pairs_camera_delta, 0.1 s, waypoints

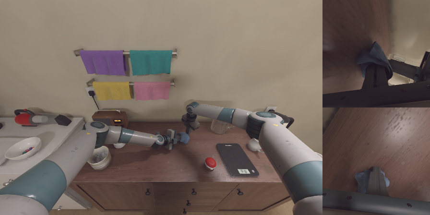R 205 215 844, 0 82 58, 53 49 -69, 0. L 173 224 826, 77 6 64, 15 -99 -9, 3. Base. Head 0 35. Camera 801, 0 -82 -58

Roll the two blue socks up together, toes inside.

R: position x=-2 y=+4 z=+0 rotation rx=-0.2 ry=-0.3 rz=-0.1 grip=+4 | L: position x=+2 y=-3 z=-1 rotation rx=+0.3 ry=+0.3 rz=-0.4 grip=+1 | base forward=+1 left=-1 turn_left=+0.0 | head pan=-0.1 tilt=+0.0
